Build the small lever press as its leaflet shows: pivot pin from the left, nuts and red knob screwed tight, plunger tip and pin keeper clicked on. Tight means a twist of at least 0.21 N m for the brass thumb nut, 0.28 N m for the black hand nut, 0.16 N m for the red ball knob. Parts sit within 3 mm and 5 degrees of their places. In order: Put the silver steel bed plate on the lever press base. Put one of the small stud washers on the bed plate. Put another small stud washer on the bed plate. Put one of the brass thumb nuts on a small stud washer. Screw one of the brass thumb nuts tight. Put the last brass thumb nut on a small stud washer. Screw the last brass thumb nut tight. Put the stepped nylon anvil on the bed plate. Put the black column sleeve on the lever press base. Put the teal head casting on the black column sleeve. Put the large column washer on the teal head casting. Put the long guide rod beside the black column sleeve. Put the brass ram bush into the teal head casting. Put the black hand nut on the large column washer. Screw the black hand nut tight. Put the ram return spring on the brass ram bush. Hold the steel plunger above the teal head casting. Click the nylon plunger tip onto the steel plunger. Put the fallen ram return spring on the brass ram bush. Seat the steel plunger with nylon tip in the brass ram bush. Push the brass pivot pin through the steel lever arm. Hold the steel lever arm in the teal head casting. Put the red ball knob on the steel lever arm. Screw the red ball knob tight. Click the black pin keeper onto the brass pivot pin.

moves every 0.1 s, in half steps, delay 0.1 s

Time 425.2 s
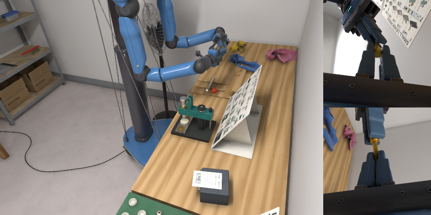C538 R576671584570500572500400500007e456678551 L575670592492499400587549492014e500678650

L498498499
R500488500e500490500 L498488499e500490500
R499472502e500474500 L498472499e500474500
R499458502e500462500 L499460502e502462501
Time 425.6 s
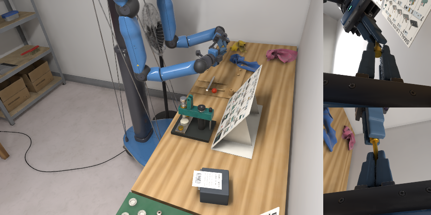C538 R576669584569500572500400500007e456678551 L575668592492499400587549493014e500678650

R499454502e500458500 L497454501e502458501
R500456500e500458500 L498456499e502458501
R500466500e500460500 L500466500e500460500
R500482500e500476500 L500482500e502476501
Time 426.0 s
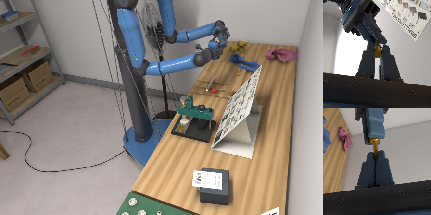C538 R576659584569500572500400500007e456669551 L575659592492499400587549493014e500669650

hold
hold
hold
hold
R500498500500500500519
